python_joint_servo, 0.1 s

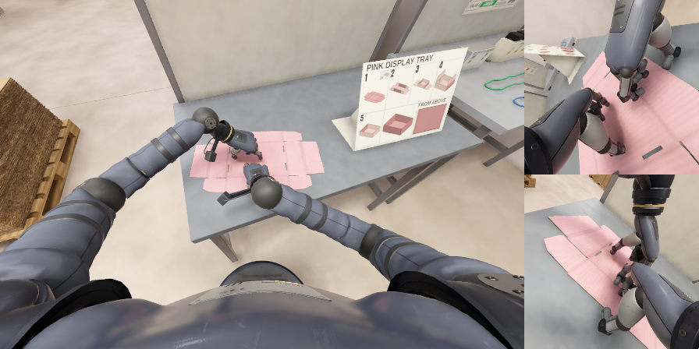R joints 26 15 -62 118 -5 -87 53, 433 28 2, 14 4 -99, 96 23 15, 31, tips 18 13 108, 16 76 107, 6 44 74, -10 40 66, -22 39 59. L joints 51 28 -58 88 76 -65 -51, 542 43 15, 18 0 -98, 3 100 1, 55, tips 11 0 124, 12 -96 125, 6 -44 74, -10 -40 66, -21 -39 59. Torso joints 655. Base. Camera 112 -3 554, 55 -1 -84, -2 -100 0
right.servo_j([0.449, 0.258, -1.086, 2.051, -0.092, -1.523, 0.919])
right.gripper.move(0.031)
right.move_thumb(0.018, 0.013, 0.108)
right.move_index(0.016, 0.076, 0.107)
right.move_middle(0.006, 0.044, 0.074)
right.move_ring(-0.010, 0.040, 0.066)
right.move_little(-0.022, 0.039, 0.059)
left.servo_j([0.893, 0.489, -1.018, 1.531, 1.326, -1.143, -0.886])
left.gripper.move(0.055)
left.move_thumb(0.011, 0.000, 0.124)
left.move_index(0.012, -0.096, 0.125)
left.move_middle(0.006, -0.044, 0.074)
left.move_ring(-0.010, -0.040, 0.066)
left.move_little(-0.021, -0.039, 0.059)
torso.move(0.655)
base.move(0.000, 0.000, 0.000)

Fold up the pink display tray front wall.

right.servo_j([0.457, 0.256, -1.080, 2.018, -0.096, -1.494, 0.920])
right.gripper.move(0.016)
right.move_thumb(0.016, 0.020, 0.106)
right.move_index(0.017, 0.075, 0.107)
right.move_ring(-0.010, 0.040, 0.065)
right.move_little(-0.021, 0.039, 0.060)
left.servo_j([0.873, 0.476, -1.035, 1.474, 1.344, -1.148, -0.932])
left.gripper.move(0.052)
left.move_thumb(0.023, 0.000, 0.125)
left.move_index(0.021, -0.090, 0.127)
left.move_little(-0.021, -0.039, 0.060)
torso.move(0.653)
